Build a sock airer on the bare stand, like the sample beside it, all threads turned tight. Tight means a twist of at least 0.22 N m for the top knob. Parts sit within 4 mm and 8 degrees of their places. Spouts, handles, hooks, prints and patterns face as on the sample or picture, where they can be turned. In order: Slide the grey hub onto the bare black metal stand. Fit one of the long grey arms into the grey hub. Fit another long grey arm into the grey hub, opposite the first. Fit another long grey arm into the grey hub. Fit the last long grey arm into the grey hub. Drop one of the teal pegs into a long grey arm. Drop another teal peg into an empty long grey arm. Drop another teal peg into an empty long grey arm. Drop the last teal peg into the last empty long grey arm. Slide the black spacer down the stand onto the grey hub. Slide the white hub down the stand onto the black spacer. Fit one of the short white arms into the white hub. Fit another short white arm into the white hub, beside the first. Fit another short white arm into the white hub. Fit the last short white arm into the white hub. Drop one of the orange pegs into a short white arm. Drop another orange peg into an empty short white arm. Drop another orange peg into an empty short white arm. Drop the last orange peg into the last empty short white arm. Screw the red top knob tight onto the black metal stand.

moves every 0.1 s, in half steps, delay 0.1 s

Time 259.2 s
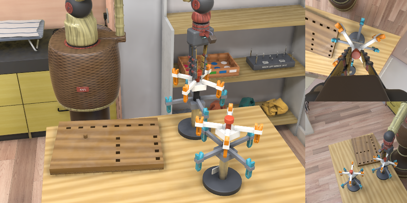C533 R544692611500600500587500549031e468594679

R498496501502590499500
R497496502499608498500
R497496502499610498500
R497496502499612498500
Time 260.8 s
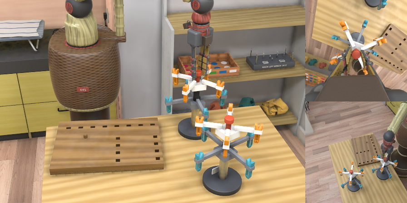C533 R544692611500600500415500447031e468594679

R497498506500610500500
R497498506500610500500
R497498506502610499500
R497498506502610499500
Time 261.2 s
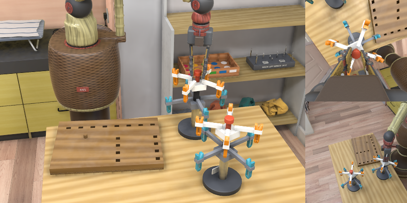C533 R544692611500600499403500526030e468594679

R496498505502610499500
R498498504500610500500
R498498504500610500500
R499498505499610498500
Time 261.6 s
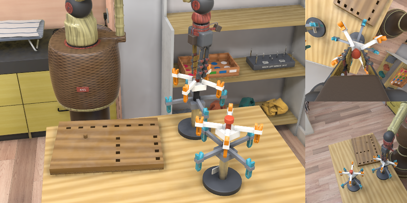C533 R544692611500600500453500588030e468594679

R498498504499610498500
R498498504501610497500
R498498504502604499500
R498498504500566500500
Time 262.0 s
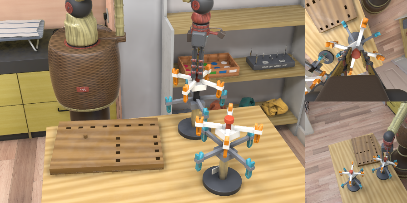C533 R544692611500600500532500595030e468594679

R498498504500524500500
hold
hold
R498498504500500500512
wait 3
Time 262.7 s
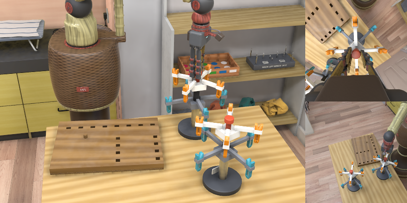C533 R544693611500600500551500586030e468594679

hold
hold
hold
hold
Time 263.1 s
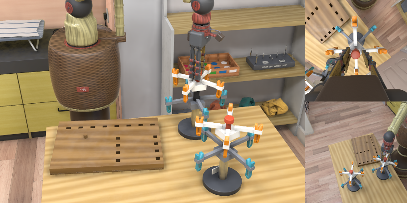C533 R544693611500600500550500586042e468594679

R497494502500474500500
R497496502500430500500
R497496502500400500500
R497496502500392500500
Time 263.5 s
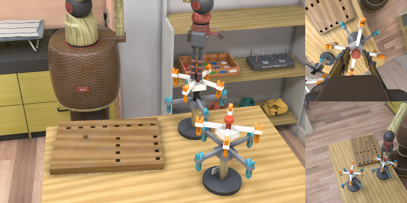C533 R544693611500600500519500598042e468594679

R497494502500390500500
R498496504500390500500
R498496504500390500500
R498496504500390500500
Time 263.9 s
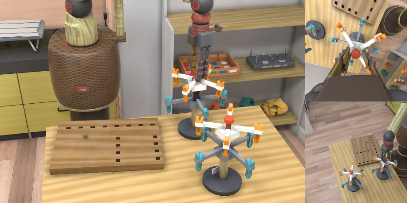C533 R544693611500600500441500581042e468594679

R497496502500390500500
R497496502498390501500
R498496501498390501500
R499496503500390500500
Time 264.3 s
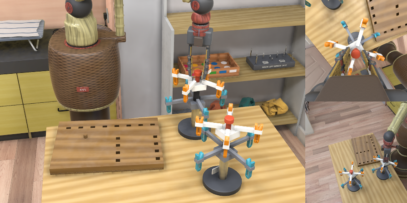C533 R544693611500600500401500512042e468594679

R497496502501390502500
R497496502501390502500
R497494502500390500500
R497494502500390500500
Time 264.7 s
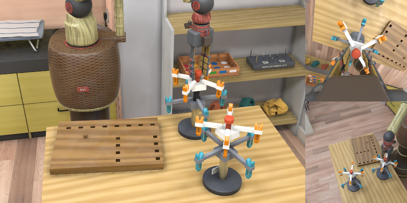C533 R544693611500600500423500436042e468594679

R497494502500390500500
R498496504500388500500
R498498504500388500500
R498496504498390501500
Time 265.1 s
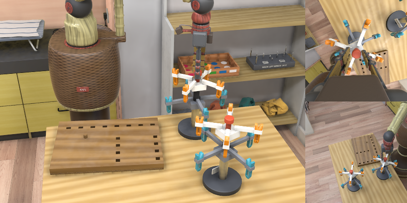C533 R544692611500600500496500400042e468594679

R497496502498390501500
R497496502500390500500
R497496502500390500500
R498496501500390500500
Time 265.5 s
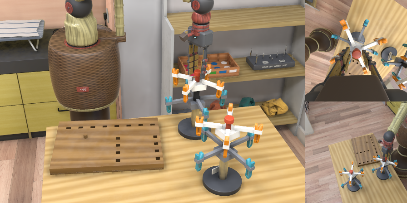C533 R544693611500600500570500429042e468594679

R499496503500390500500
R498496504500390500500
R498494504500390500486
R497494502500390500500
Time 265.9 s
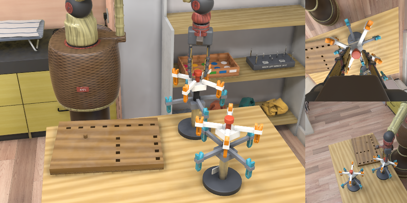C533 R544692611500600500600500503042e468594679

R497496502500414500500
R497498502500458500500
hold
hold
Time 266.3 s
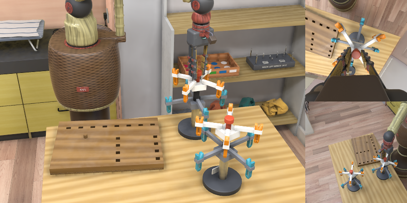C533 R544692611500600500587500550031e468594679

hold
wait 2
R497496502500546500500
R497496502499592498500
R497496502499610498500
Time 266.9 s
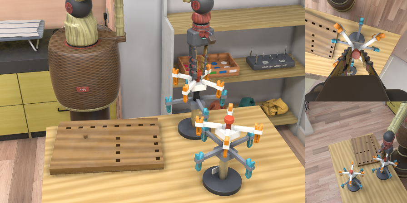C533 R544692611500600500592500538030e468594679

R497496502500610500500
R497496502500610500500
R497496502500610500500
R495496503500610500500
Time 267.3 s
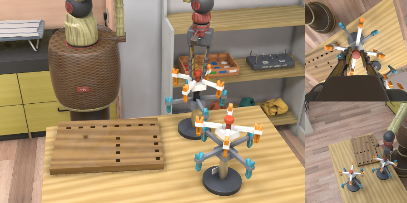C533 R544693611500600500591500459030e468594679

R495496503500610500500
R495496503500612500500
R495496503499612498500
R493496504499610498500
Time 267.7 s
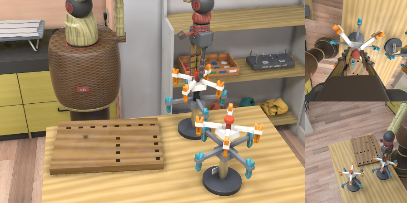C533 R544693611500600500532500405030e468594679

R494496506500610500500
R494496506500610500500
R494496506502610499500
R494496506502610499500
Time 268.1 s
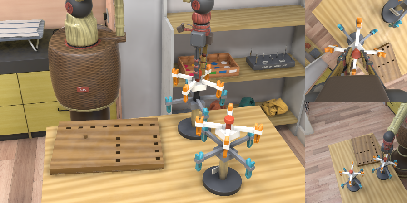C533 R544693611500600499452499412030e468594679

R496496505502612499500
R496496505500612500500
R496496505500610500500
R497498506502610499500
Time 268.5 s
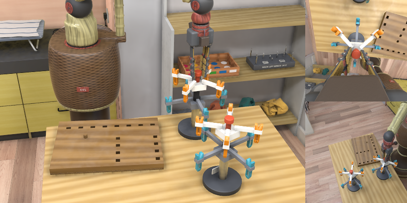C533 R544693611500600499403500476030e468594679

R497498506502610499500
R496498505502610499500
R498498504500610500500
R498498504500612500500
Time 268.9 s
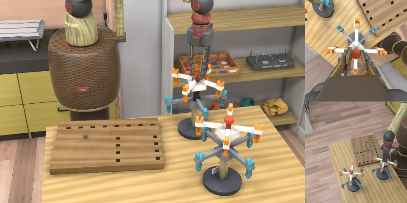C533 R544693611500600500416500554030e468594679

R498498504500612500500
R498498504501610497500
R498498504499610498500
R498498504500610500500
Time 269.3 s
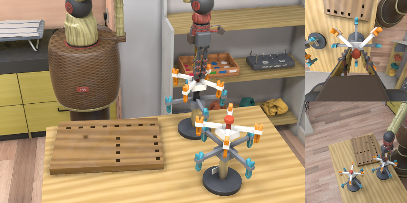C533 R544693611500600500483500599030e468594679

R498498504500604500500
R498498504499566498500
hold
hold
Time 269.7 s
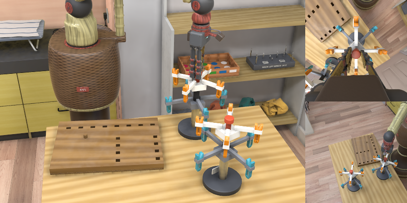C533 R544693611500600500550500587030e468594679

hold
R498498504500500500512
hold
hold
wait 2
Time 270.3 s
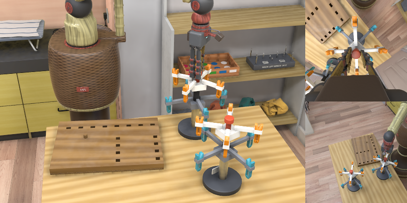C533 R544693611500600500551500586032e468594679

hold
hold
hold
R497494502500476500500
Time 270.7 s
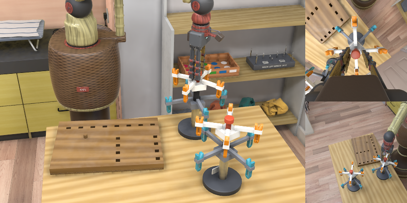C533 R544693611500600500551500586043e468594679

R497494502500432500500
R497496502500400500500
R497496502500390500500
R497496502501390502500
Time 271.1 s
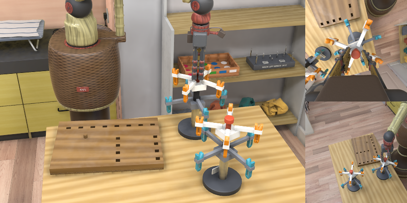C533 R544693611500600500500500600042e468594679

R497496502501390502500
R499496503500390500500
R498496504500390500500
R498494504500390500500
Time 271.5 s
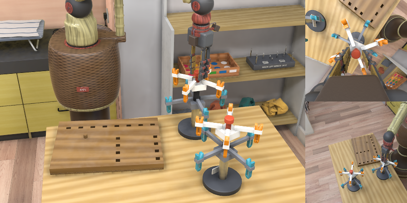C533 R544693611500600500427500568042e468594679

R497496502500390500500
R497496502500390500500
R497496502500390500500
R497496502500388500500
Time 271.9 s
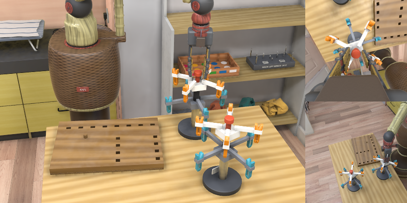C533 R544693611500600500400500493042e468594679

R497496502500388500500
R497496502498390501500
R499494503498390501500
R498496504500390500500
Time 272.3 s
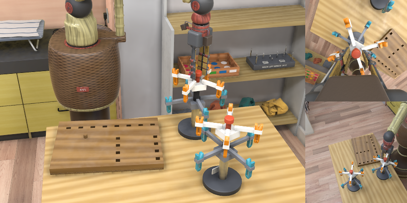C533 R544693611500600500438500422042e468594679

R497496502500390500500
R497496502500390500500
R498494501500390500500
R499496503500390500500
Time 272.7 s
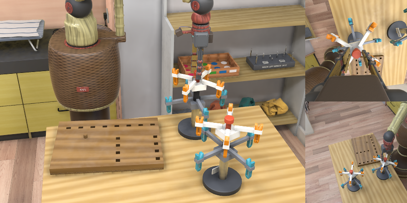C533 R544693611500600500515500401042e468594679

R498496504498390501500
R498496504498390501500
R497496502500390500500
R497496502500390500500
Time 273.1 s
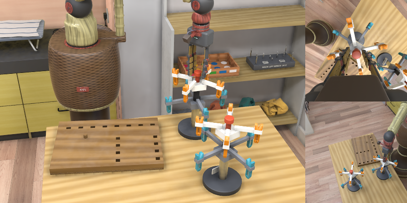C533 R544693611500600500583500444042e468594679

R497496502500390500500
R498496504500390500486
R498496504500390500500
R497496502500414500500
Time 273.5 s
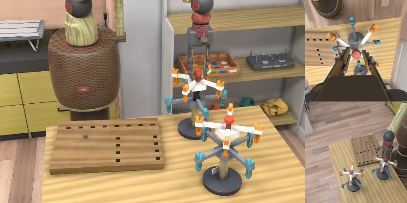C533 R544693611500600500597500522042e468594679

R497496502500458500500
hold
hold
hold
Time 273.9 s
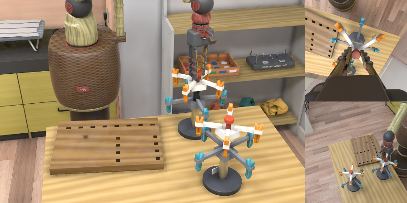C533 R544693611500600500587500549030e468594679

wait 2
R497496502500540500500
R497496502500580500500
R497496502500596500500
R497496502500596500500
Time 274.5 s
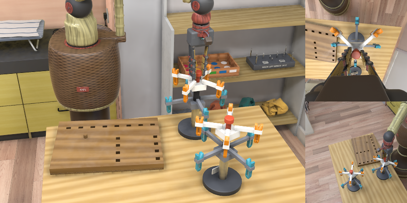C533 R544693611500600500597500522030e468594679

R497496502499596498500
R497496502499598498500
R495496503500598500500
R495496503500596500500
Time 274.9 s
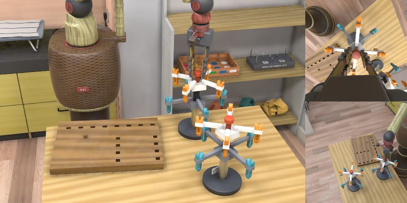C533 R544693611501600500588500452030e468594679

R495498503500596500500
R495498503500598500500
R495498503500598500500
R493498504500590500500
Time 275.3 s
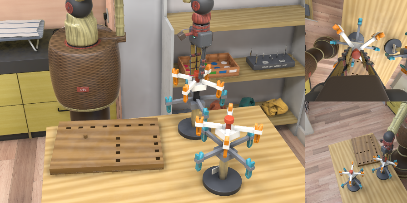C533 R544693611500600500534500406030e468594679

R493498504500556500500
R494498506500520500500
hold
R494498506501500502500
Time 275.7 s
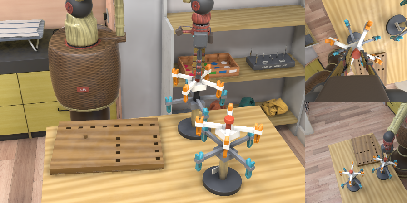C533 R544693611501600499492500400030e468594679

hold
hold
R494498506500522500490
R494498506500544500500
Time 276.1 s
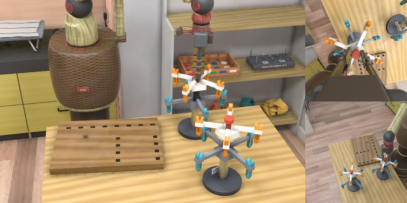C533 R544693611500600500491500400030e468594679

R494500506501554502500
R496500505501552502500
R496500505503532501500
hold
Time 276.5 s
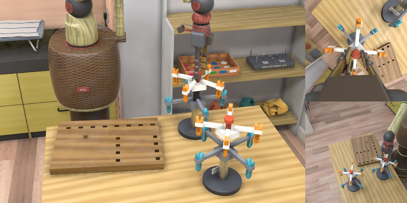C533 R544693611500600499457499410030e468594679

R494500506500502500500
hold
hold
hold
